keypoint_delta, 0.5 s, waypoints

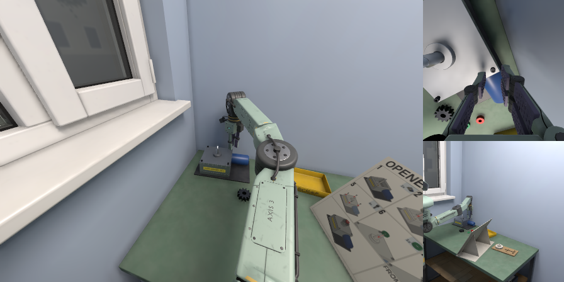R 112 419 659, 2 100 5, 65 -5 76, 26. Base. Camera 535, 0 51 86, 100 0 0

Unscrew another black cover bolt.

R499515499507499509496499497 B500500500
